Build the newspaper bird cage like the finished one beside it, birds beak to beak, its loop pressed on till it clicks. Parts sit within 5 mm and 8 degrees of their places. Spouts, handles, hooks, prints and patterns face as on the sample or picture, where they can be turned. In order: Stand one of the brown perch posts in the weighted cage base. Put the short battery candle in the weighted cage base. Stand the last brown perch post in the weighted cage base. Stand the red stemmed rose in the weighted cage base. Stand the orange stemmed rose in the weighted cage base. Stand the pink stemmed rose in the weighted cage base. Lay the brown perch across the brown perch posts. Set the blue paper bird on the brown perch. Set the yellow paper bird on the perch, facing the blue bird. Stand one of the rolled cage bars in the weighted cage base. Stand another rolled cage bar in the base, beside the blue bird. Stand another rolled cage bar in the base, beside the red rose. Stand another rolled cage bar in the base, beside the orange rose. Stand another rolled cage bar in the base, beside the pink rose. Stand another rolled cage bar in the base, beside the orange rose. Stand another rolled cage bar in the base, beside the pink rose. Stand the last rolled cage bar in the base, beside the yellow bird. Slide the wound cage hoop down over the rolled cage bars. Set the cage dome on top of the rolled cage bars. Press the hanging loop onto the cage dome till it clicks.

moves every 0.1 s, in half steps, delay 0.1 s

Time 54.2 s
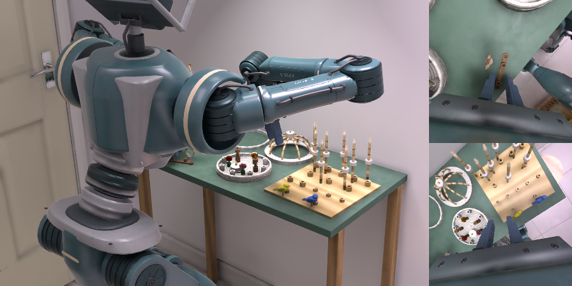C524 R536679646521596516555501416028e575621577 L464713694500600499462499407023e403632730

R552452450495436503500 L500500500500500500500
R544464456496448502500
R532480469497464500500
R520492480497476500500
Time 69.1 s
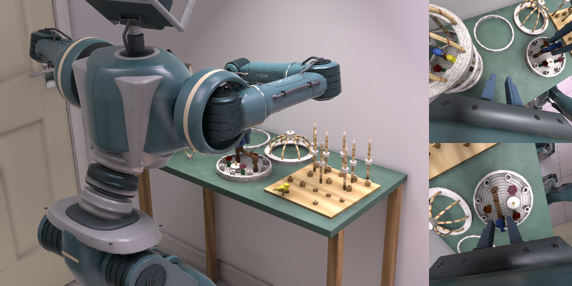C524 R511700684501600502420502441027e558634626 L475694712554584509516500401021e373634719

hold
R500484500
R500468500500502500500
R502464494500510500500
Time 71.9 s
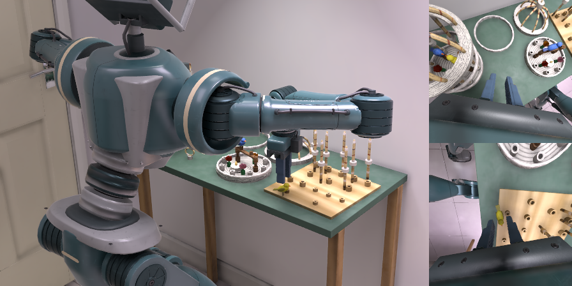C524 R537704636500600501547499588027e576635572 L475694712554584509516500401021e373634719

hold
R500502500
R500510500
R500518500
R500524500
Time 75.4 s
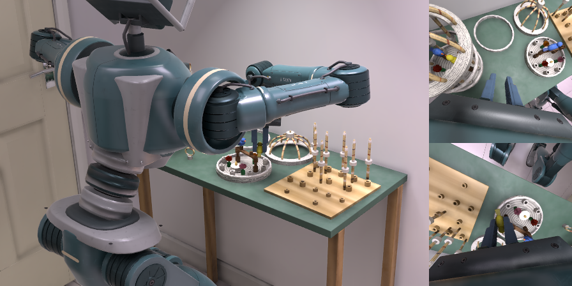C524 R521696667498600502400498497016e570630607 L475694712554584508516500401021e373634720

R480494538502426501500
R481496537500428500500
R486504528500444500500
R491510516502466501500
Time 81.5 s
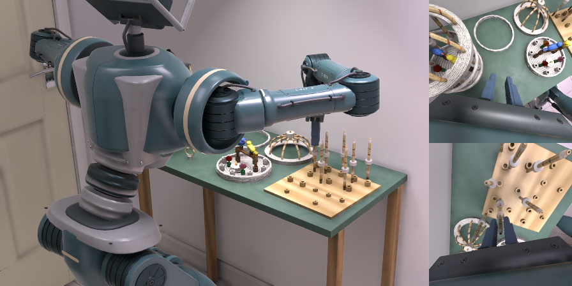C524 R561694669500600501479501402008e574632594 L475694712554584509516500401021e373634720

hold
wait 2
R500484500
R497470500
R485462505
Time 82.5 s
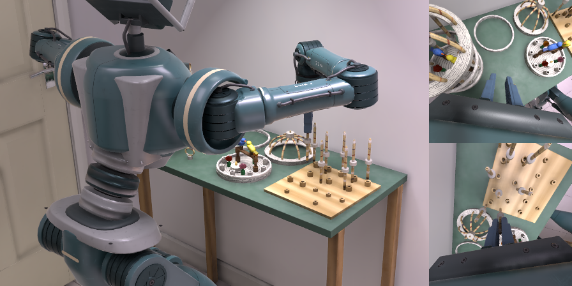C524 R551683671500600501479501402007e572626600 L475694712554584509516500401021e373634720

R408462526e478470550
R405464526
R405464526
R405464526
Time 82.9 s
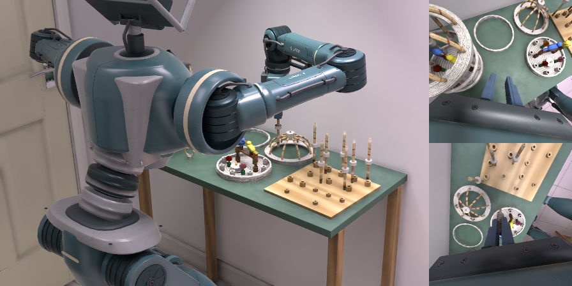C524 R528674678500600500479500402007e566621612 L475694712554584509516500401021e373634720

R408466526
R408472526
R411482526
R425500522
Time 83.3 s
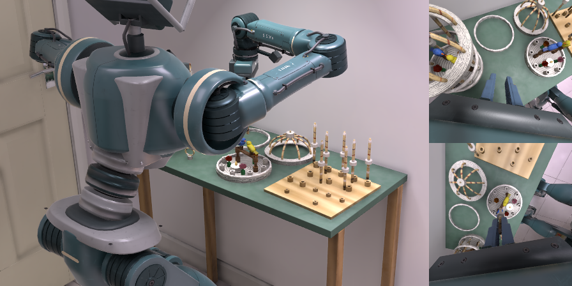C524 R510668683500600500479500402007e556616625 L475694712554584509516500401021e373634720

R442520515
R462546510
R479562506
R492568503
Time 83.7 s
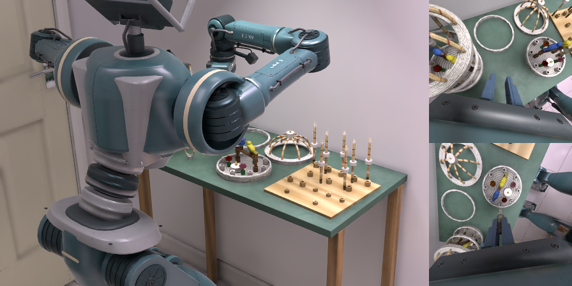C524 R499675686500600500479500402007e551620631 L475694712554584509516500401021e373634719

R499564502
R501550498
R501532498
R500514500
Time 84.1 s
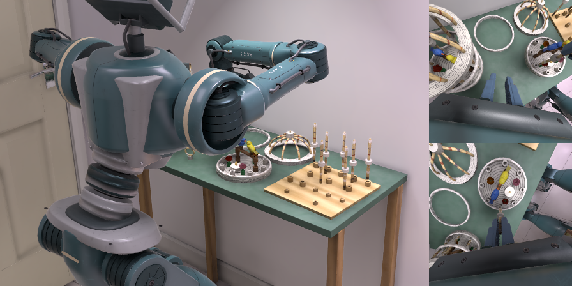C524 R498687686500600500479500402007e552626632 L475694712554584509516500401021e373634719

R500504500
hold
hold
R500504500
R500506500
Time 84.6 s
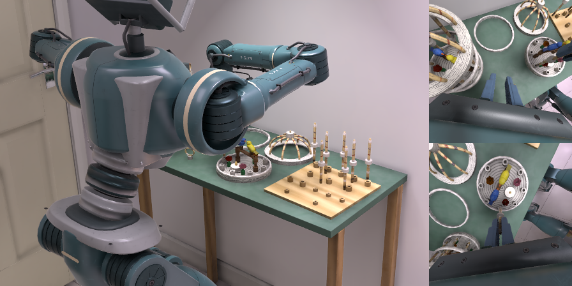C524 R498688686500600500479500402007e552627632 L475694712554584509516500401021e373634719

R500508500
R500508500
R500510500
R500516500
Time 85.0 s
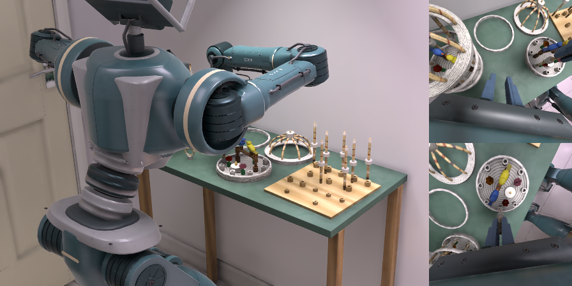C524 R498690686500600500479500402007e552627632 L475694712554584509516500401021e373634719

R500520500
R500520500
R500518500e500500500
R500514500
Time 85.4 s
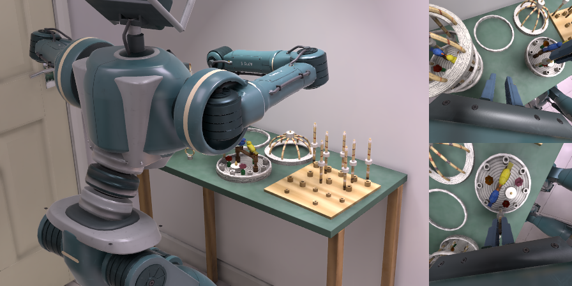C524 R498694686500600501479500402007e551629633 L475694712554584509516500401021e373634719

R500512500
hold
hold
R500516500
R500518500
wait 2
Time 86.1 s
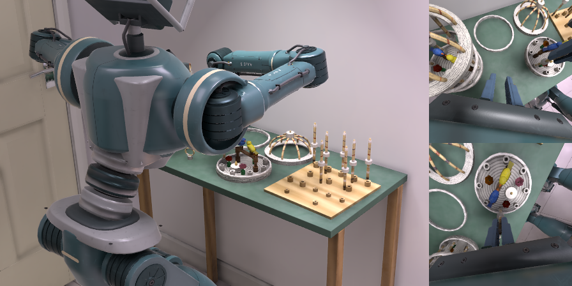C524 R498694686500600501479501402007e551628633 L475694712554584509516500401021e373634720

R500510500
R500502500502500501510
hold
R500500500
R500498500500500500500
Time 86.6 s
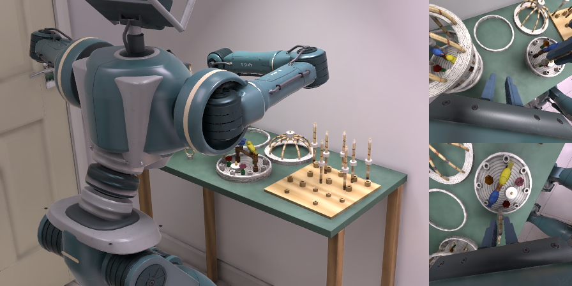C524 R498694686499600501479501402017e552628632 L475694712554584509516500401021e373634720

hold
hold
R500480500
R500462500
R500452500
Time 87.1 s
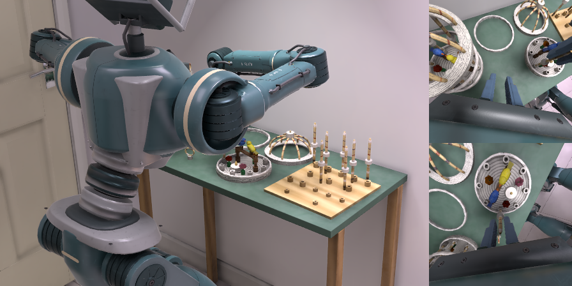C524 R498691686499600501479501402017e552626632 L475694712554584509516500401021e373634719

R503452500
R523460498
R545474497500500500503
R573486495
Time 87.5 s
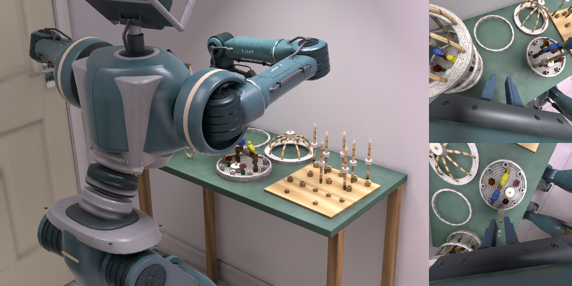C524 R501682686499600501479501402017e554622629 L475694712554584509516500401021e373634719

R594492492
R606496491
R609500491
R609500491
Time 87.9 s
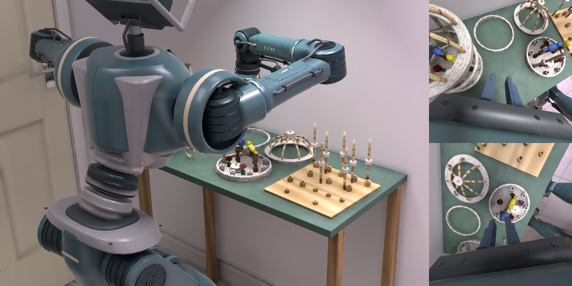C524 R522680684499600501479501402020e563623617 L475694712554584508516500401021e373634719

R609500491
R609502491498500499500
R604502493
R590504494
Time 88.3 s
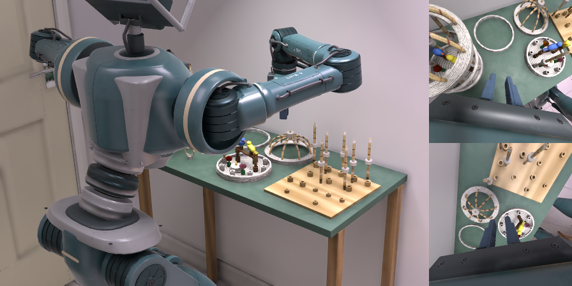C524 R547680683500600501479501402020e568624609 L475694712554584509516500401021e373634719

R575508494
R552510495
R531510498
R514506499
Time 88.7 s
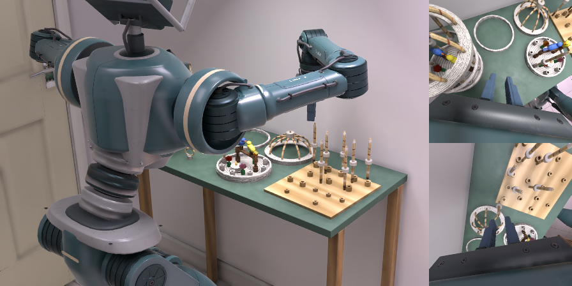C524 R561682681500600501479501402020e570626606 L475694712554584509516500401021e373634719

hold
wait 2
R499500502
hold
R499500502
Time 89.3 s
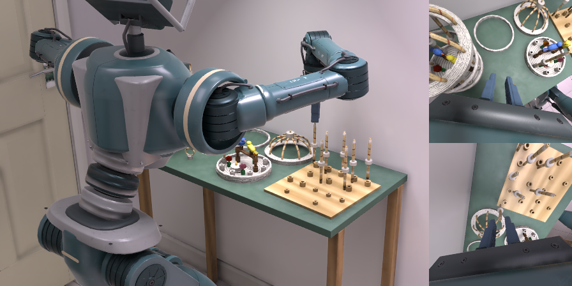C524 R562682681500600501479501402020e570626606 L475694712554584509516500401021e373634719

hold
hold
hold
R500510500
R500522500
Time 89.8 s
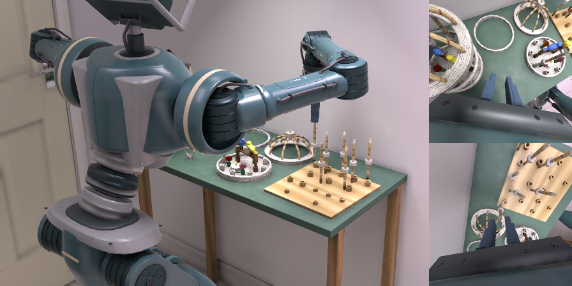C524 R562684682500600501479501402020e570627606 L475694712554584509516500401021e373634719

R498530499
R498534499
R500534500
R500532500
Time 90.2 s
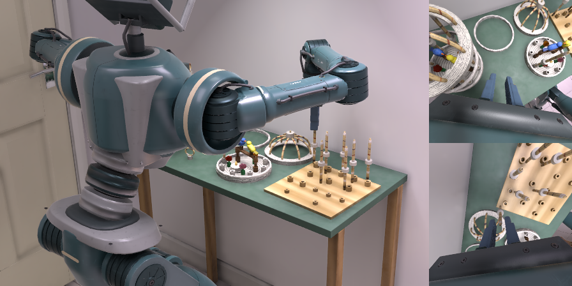C524 R562690682500600501479501402020e570630606 L475694712554584509516500401021e373634719

R500524500
R500516500
R500508500
R500504500
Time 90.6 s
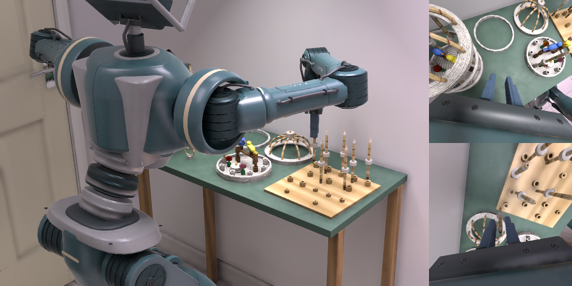C524 R562694682500600501479501402020e570632606 L475694712554584509516500401021e373634719

hold
R500500500500500500488
hold
hold
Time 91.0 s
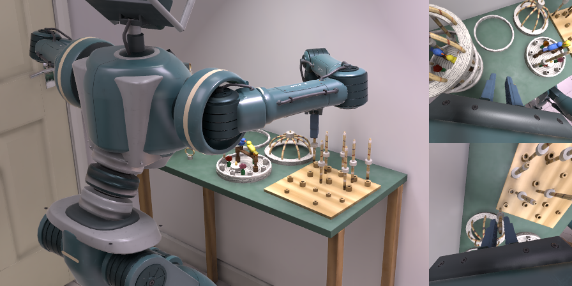C524 R562694682500600501479501402008e570632606 L475694712554584509516500401021e373634719

hold
R500500500500500500497
hold
hold
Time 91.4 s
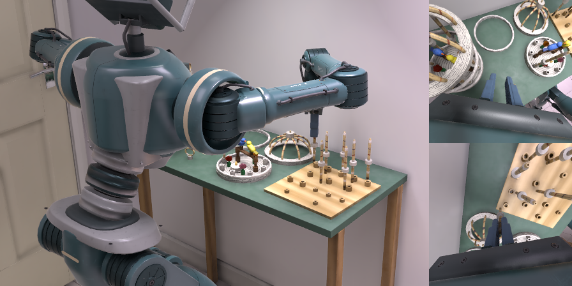C524 R562694682500600501479501402007e570632606 L475694712554584509516500401021e373634719

hold
hold
hold
R501500498
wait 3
R500484500
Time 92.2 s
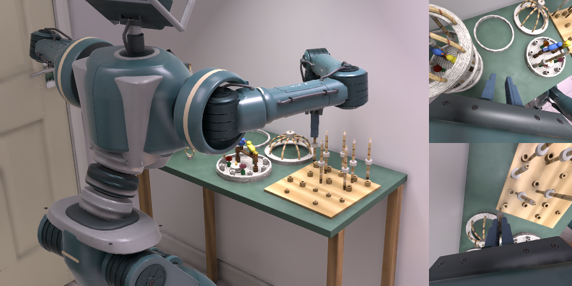C524 R562694681500600501479501402007e570632606 L475694712554584509516500401021e373634719

R497470500
R485470502e497478503
R468476506
R440482514
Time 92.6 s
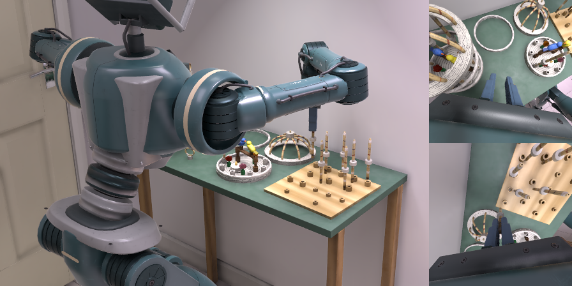C524 R558688682500600501479501402007e569628607 L475694712554584509516500401021e373634719

R419486520
R407490522
R401494522
R398498522
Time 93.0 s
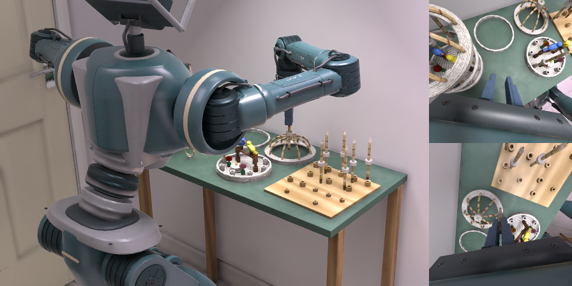C524 R536686687500600501479501402007e565627615 L475694712554584509516500401021e373634719

R400498524
R402498521
R408500520
R423504518
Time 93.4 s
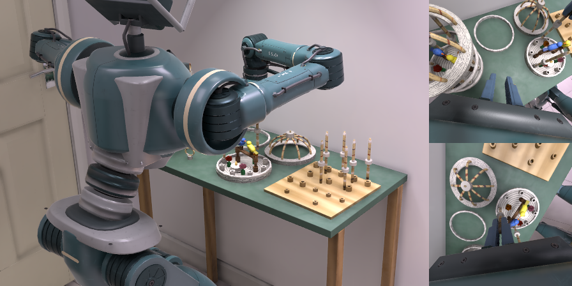C524 R517686691500600501479501402007e557626627 L475694712554584509516500401021e373634719

R440508514
R464512508
R482514503
R493508502
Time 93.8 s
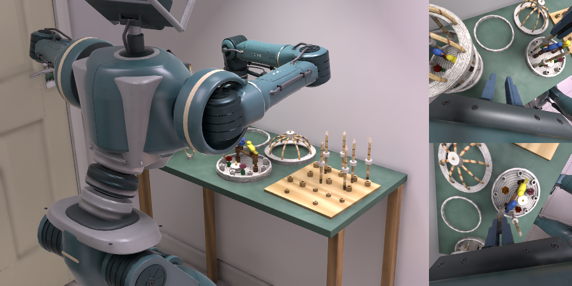C524 R508688693500600500479500402007e552628632 L475694712554584509516500401021e373634719

R499502502
hold
hold
R500502500
hold
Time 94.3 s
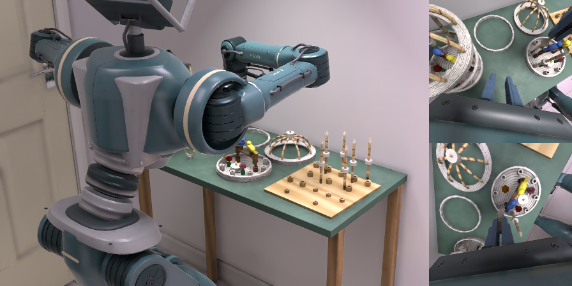C524 R508688693500600501479501402007e552628632 L475694712554584509516500401021e373634719

R500504500
R500504500
R500506500
R500508500
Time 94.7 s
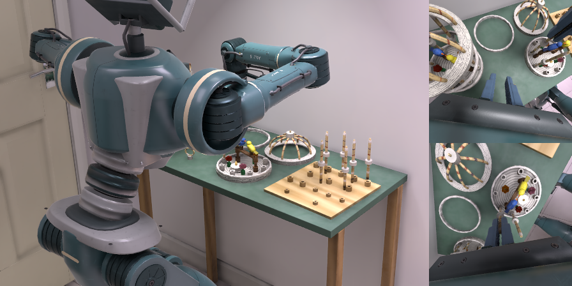C524 R508689693500600501479501402007e552628632 L475694712554584509516500401021e373634719

R500512500
R500518500
R500522500
R500524500
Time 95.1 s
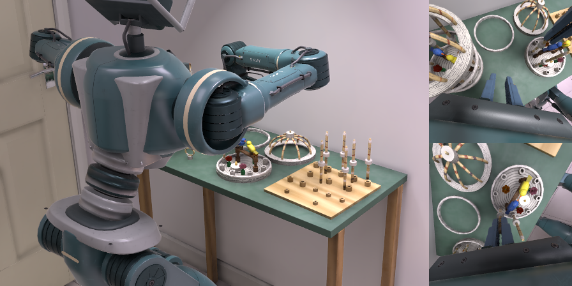C524 R508693693500600501479501402007e552630632 L475694712554584509516500401021e373634719

R500520500
R500516500
hold
hold
hold
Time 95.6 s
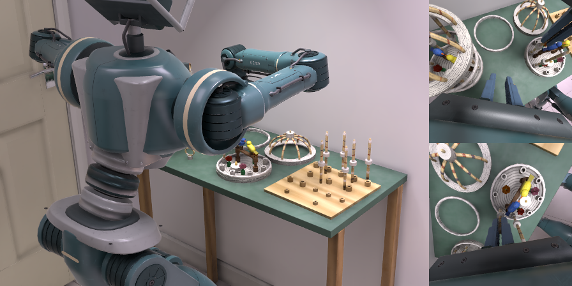C524 R508694693500600501479501402007e552631632 L475694712554584509516500401021e373634719

R500508500
R500502500500500500511
hold
R500498500
hold
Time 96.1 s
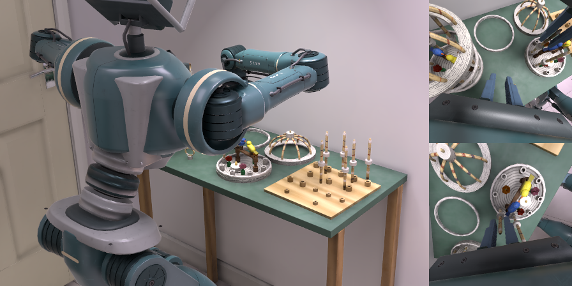C524 R508694693500600501479501402018e552631632 L475694712554584509516500401021e373634719

hold
hold
R500482500
R500464500
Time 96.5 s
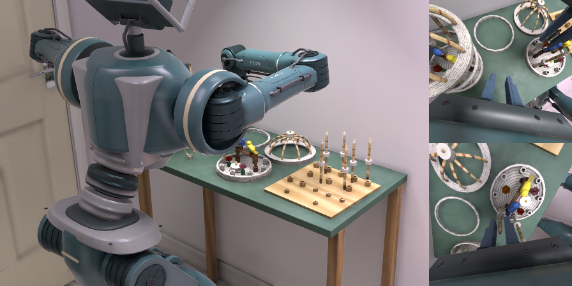C524 R508692693500600501479501402018e552630632 L475694712554584509516500401021e373634719

R498454499
R500452497
R514460491
R527474478
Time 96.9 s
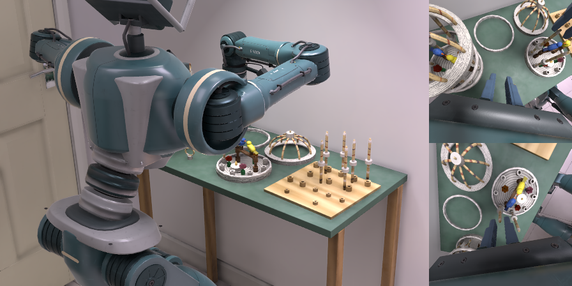C524 R509683692500600501479501402018e553625631 L475694712554584509516500401021e373634719

R549484463e538486456
R567490450e550488437
R578494441
R581498438
